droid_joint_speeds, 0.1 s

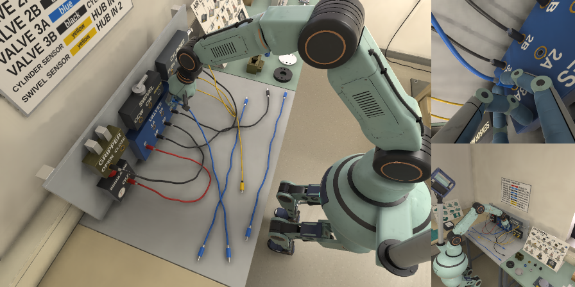R joints 6 33 81 5 35 -10, 641 -65 109, 36 -1 -93, 93 0 36, 18, tips 0 28 101, 11 -2 142, -12 -2 142. Torso joints 216. Base. Camera 312 435 787, 17 -49 -86, -94 -34 1

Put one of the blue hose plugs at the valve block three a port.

[0.02, -0.08, 0.21, 0.11, -0.26, -0.11, 0.98, 0.000, 0.000, 0.000, 0.000, 0.000, 0.000, 0.000, 0.000, 0.000, 0.000, 0.000, 0.000, 0.00]
